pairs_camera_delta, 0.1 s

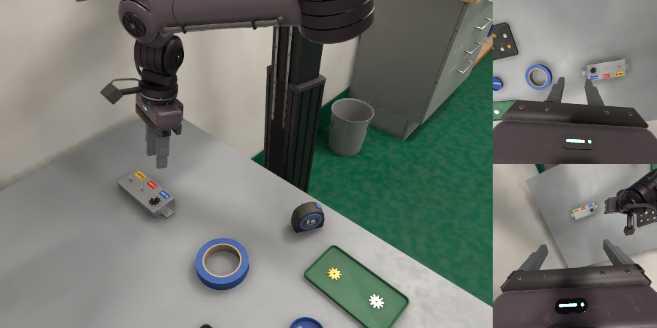R -305 -315 654, 0 73 68, 55 57 -61, 110. L -179 -17 752, -15 84 53, -55 -51 66, 40. Camera 715, 0 -73 -68

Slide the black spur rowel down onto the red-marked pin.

R: position x=+0 y=+0 z=+0 rotation rx=-0.1 ry=+0.0 rz=+0.0 | L: position x=-20 y=+17 z=+47 rotation rx=+4.6 ry=+2.0 rz=-2.9
